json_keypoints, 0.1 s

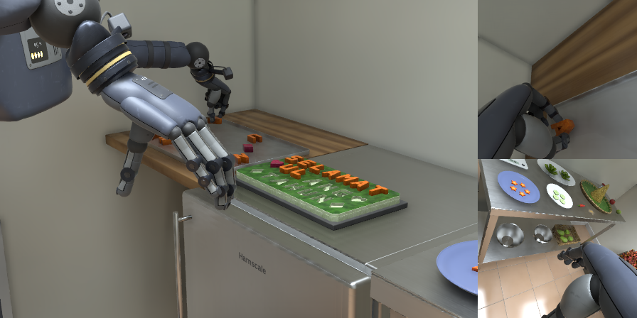R 473 -386 252, 0 0 -100, 100 0 0, 96, tips 15 -12 123, 21 106 124, 4 106 125, -13 107 122, -28 104 102. L 222 803 35, -16 7 -99, -42 -91 1, 7, tips 15 -30 124, 15 -62 125, 7 -44 72, -10 -40 64, -21 -39 57. Base. Camera 696 -1068 510, -20 93 -30, 98 21 -2
{"right": {"points": [472.8, -386.1, 371.8, 414.9, -386.1, 251.7, 530.9, -386.2, 251.8], "thumb": [14.9, -12.0, 123.1], "index": [21.1, 105.7, 124.2], "middle": [4.0, 106.3, 125.3], "ring": [-12.5, 106.7, 121.6], "little": [-28.2, 104.4, 102.2]}, "left": {"points": [241.3, 794.6, 152.7, 216.6, 790.2, 34.6, 228.1, 814.9, 34.4], "thumb": [14.9, -30.4, 123.9], "index": [15.4, -61.6, 125.1], "middle": [6.6, -43.8, 71.7], "ring": [-9.9, -39.9, 63.6], "little": [-21.0, -39.0, 57.4]}, "base": [0.0, 0.0, 0.000]}

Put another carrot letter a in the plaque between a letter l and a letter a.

{"right": {"points": [472.8, -386.5, 371.7, 414.9, -386.4, 251.6, 530.9, -386.5, 251.7]}, "left": {"points": [251.6, 780.8, 171.6, 228.6, 777.9, 53.4, 235.6, 796.6, 53.3], "thumb": [15.2, -38.8, 122.6], "index": [16.3, -53.4, 123.6], "middle": [6.6, -43.8, 68.7], "ring": [-9.9, -39.9, 60.6], "little": [-20.1, -38.9, 55.4]}, "base": [-0.2, 0.0, 0.000]}
